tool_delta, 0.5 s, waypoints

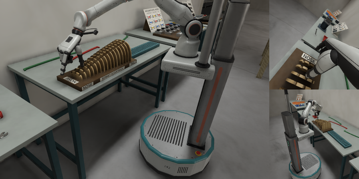R -340 478 1018, 3 100 1, -57 3 -82, 82, tips 20 2 179, 22 149 176, 9 62 106, -14 58 94, -31 55 85. Base. Camera 1381, 3 51 86, 100 -6 0

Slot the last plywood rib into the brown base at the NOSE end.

R499491502502500501548t506447478i500499500m500500500r500500499l501500499 B500500500
